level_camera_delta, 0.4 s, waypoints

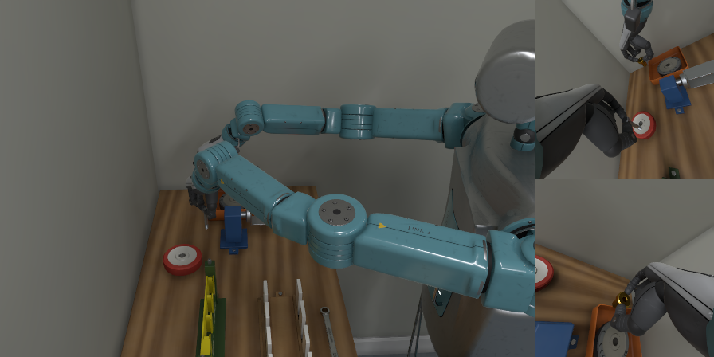R -148 711 1115, -1 100 1, -91 -1 42, 12, tips 18 28 106, 18 65 108, 7 45 63. L -145 670 892, 0 100 0, 58 0 -81, 2, tips 18 -34 106, 18 -58 107, 7 -45 63. Base. Camera 1745, 0 54 84, 100 0 0

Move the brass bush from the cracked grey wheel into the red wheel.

R501499500500500500488t500506497i501494497m500500500 L501500500500500500498t501496498i501506497m500500500 B506502601
